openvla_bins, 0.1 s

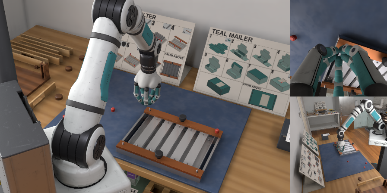R 7 17 1567, -4 80 59, 50 53 -69, 10, tips 0 -13 146, 13 -4 148, 8 10 147, -8 11 147, -13 -4 147. Base. Camera 1833, 4 -80 -59

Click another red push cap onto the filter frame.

110 125 130 128 128 128 45 128 127 129 130 127 128 129 130 128 127 130 128 126 128 129 128 128 128
